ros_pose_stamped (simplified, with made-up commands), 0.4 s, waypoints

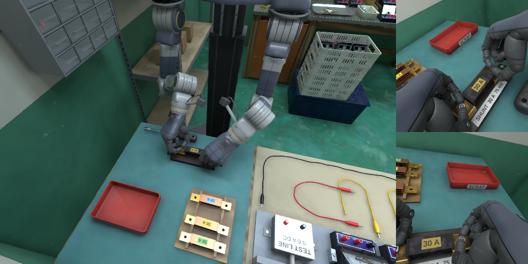R 463 -62 39, 19 32 -93, 86 -52 0, 1, tips 18 33 106, 19 55 109, 6 43 74, -10 40 66, -21 39 59. L 461 36 40, -19 -32 -93, -86 52 0, 1, tips 17 -34 106, 19 -56 108, 6 -44 74, -10 -40 66, -22 -39 60. Base. Camera 847 106 633, -62 -17 -77, -25 97 0
right_pose: {position: {x: 0.4630, y: -0.0619, z: 0.0387}, orientation: {x: -0.855, y: -0.482, z: -0.166, w: 0.093}}
right_gripper: {position: 0.0008}
right_thumb: {thumb_x: 0.0177, thumb_y: 0.0333, thumb_z: 0.1064}
right_index: {index_x: 0.0187, index_y: 0.0549, index_z: 0.1086}
right_middle: {middle_x: 0.0064, middle_y: 0.0433, middle_z: 0.0744}
right_ring: {ring_x: -0.0096, ring_y: 0.0404, ring_z: 0.0662}
right_little: {little_x: -0.0215, little_y: 0.0390, little_z: 0.0594}
left_pose: {position: {x: 0.4612, y: 0.0359, z: 0.0396}, orientation: {x: 0.483, y: -0.854, z: 0.094, w: 0.167}}
left_gripper: {position: 0.0006}
left_thumb: {thumb_x: 0.0174, thumb_y: -0.0343, thumb_z: 0.1063}
left_index: {index_x: 0.0185, index_y: -0.0563, index_z: 0.1079}
left_middle: {middle_x: 0.0064, middle_y: -0.0436, middle_z: 0.0740}
left_ring: {ring_x: -0.0096, ring_y: -0.0398, ring_z: 0.0662}
left_little: {little_x: -0.0215, little_y: -0.0393, little_z: 0.0597}
base: {forward: 0.0000, left: 0.0000, turn_left: 0.000}

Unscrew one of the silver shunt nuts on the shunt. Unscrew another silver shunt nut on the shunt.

right_pose: {position: {x: 0.4611, y: -0.0598, z: 0.0375}, orientation: {x: -0.697, y: -0.692, z: -0.133, w: 0.134}}
right_gripper: {position: 0.0000}
right_thumb: {thumb_x: 0.0177, thumb_y: 0.0404, thumb_z: 0.1033}
right_index: {index_x: 0.0196, index_y: 0.0488, index_z: 0.1036}
right_middle: {middle_x: 0.0064, middle_y: 0.0434, middle_z: 0.0705}
right_ring: {ring_x: -0.0095, ring_y: 0.0404, ring_z: 0.0624}
right_little: {little_x: -0.0204, little_y: 0.0395, little_z: 0.0556}
left_pose: {position: {x: 0.4614, y: 0.0363, z: 0.0389}, orientation: {x: 0.692, y: -0.697, z: 0.130, w: 0.136}}
left_gripper: {position: 0.0000}
left_thumb: {thumb_x: 0.0184, thumb_y: -0.0411, thumb_z: 0.1027}
left_index: {index_x: 0.0195, index_y: -0.0502, index_z: 0.1044}
left_middle: {middle_x: 0.0064, middle_y: -0.0437, middle_z: 0.0691}
left_ring: {ring_x: -0.0095, ring_y: -0.0402, ring_z: 0.0612}
left_little: {little_x: -0.0204, little_y: -0.0404, little_z: 0.0556}
